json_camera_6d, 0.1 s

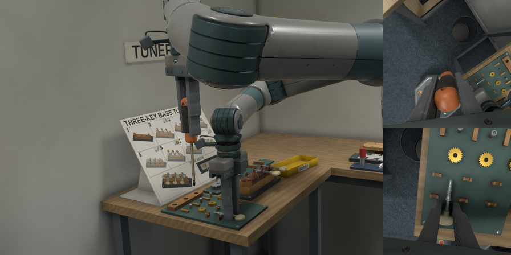R 110 237 1150, 6 98 19, 58 -19 79, 22. L -2 3 930, 7 98 19, -44 -14 89, 33. Base. Camera 475, -6 -98 -19
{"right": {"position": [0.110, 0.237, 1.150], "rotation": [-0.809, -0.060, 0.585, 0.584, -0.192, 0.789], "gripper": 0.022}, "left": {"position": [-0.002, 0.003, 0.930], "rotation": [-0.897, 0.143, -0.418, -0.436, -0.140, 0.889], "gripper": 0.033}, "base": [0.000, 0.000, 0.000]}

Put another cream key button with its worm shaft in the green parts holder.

{"right": {"position": [0.112, 0.215, 1.153], "rotation": [-0.809, -0.060, 0.585, 0.584, -0.192, 0.789], "gripper": 0.022}, "left": {"position": [-0.002, 0.002, 0.930], "rotation": [-0.897, 0.143, -0.417, -0.436, -0.140, 0.889], "gripper": 0.023}, "base": [0.000, 0.000, 0.000]}
